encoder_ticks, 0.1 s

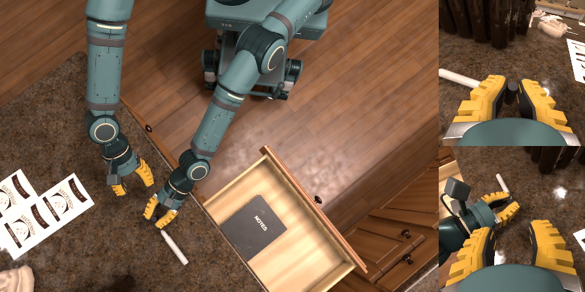R joints 8 35 -9 85 39 27 103, 716 -297 1059, 64 31 -71, 44 -90 1, 47. L joints -38 88 -35 43 149 11 47, 804 -247 967, 81 -48 -35, -52 -86 -2, 13. Torso joints 110. Camera 694 -85 1972, -11 -1 -99, -12 99 0
2138,2443,1941,3014,2489,2358,3219,47,1611,3054,1651,2541,3747,2169,2578,13,110

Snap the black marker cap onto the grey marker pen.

2139,2443,1942,3014,2489,2357,3219,46,1521,2999,1549,2730,3824,2292,2539,7,110
